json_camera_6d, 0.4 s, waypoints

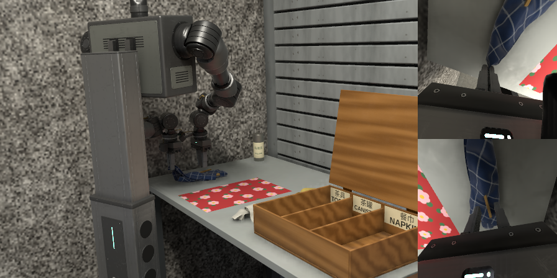R -29 114 2214, 8 97 22, -52 -15 84, 30. L -166 124 2153, 4 98 20, 66 13 -74, 2. Base. Camera 639, -6 -98 -21
{"right": {"position": [-0.029, 0.114, 2.214], "rotation": [-0.852, 0.177, -0.493, -0.518, -0.147, 0.843], "gripper": 0.030}, "left": {"position": [-0.166, 0.124, 2.153], "rotation": [0.754, -0.158, 0.637, 0.656, 0.127, -0.744], "gripper": 0.002}, "base": [0.000, 0.000, 0.000]}

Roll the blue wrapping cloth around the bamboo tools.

{"right": {"position": [-0.003, 0.093, 2.210], "rotation": [-0.927, 0.145, -0.345, -0.367, -0.169, 0.915], "gripper": 0.030}, "left": {"position": [-0.166, 0.124, 2.153], "rotation": [0.754, -0.158, 0.637, 0.656, 0.128, -0.744], "gripper": 0.000}, "base": [0.000, 0.000, 0.000]}
